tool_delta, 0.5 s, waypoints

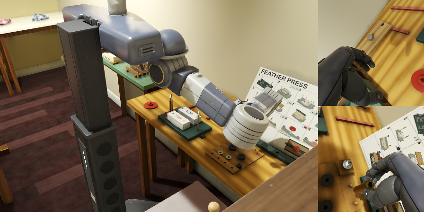R 374 689 958, 0 100 0, 18 0 98, 11, tips 15 31 124, 24 57 125, 6 57 125, -10 41 58, -21 41 53. L -77 604 1455, 1 100 0, -98 1 -17, 52, tips 15 -13 124, 24 -80 125, 6 -80 125, -10 -40 66, -22 -40 59. Base. Camera 807, -2 51 86, 100 3 0

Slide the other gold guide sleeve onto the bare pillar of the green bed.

R609544449499501466489t501510497i499494498m499495498r500501498l500501498 L500500500500500500501t500501500i500500500m500500500r500500500l501500499 B500500500
